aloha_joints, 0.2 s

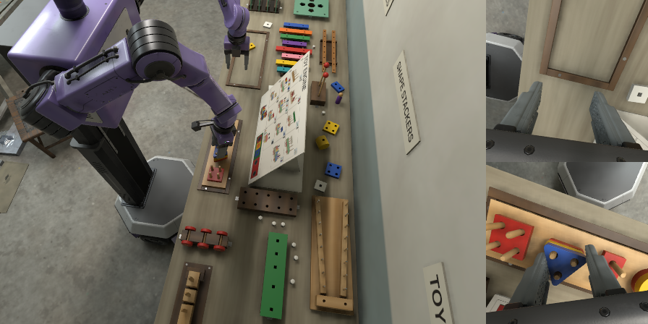R joints 123 -14 24 102 -13 -40 27, 389 -63 65, -17 -9 -98, -49 87 1, 47. L joints 140 51 9 122 -67 -51 -27, 400 320 110, 0 0 -100, 100 7 0, 62. Torso joints 817. Base. Camera 551 -605 950, -6 49 -87, 99 14 1
[2.444, 0.885, 0.151, 2.133, -1.167, -0.889, -0.476, 0.66, 2.155, -0.238, 0.419, 1.783, -0.227, -0.707, 0.479, 0.49, 0.817, 0.000, 0.000, 0.000]

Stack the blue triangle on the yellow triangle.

[2.447, 0.885, 0.150, 2.135, -1.165, -0.890, -0.477, 0.66, 2.146, -0.244, 0.414, 1.778, -0.228, -0.698, 0.476, 0.38, 0.816, 0.000, 0.000, 0.000]
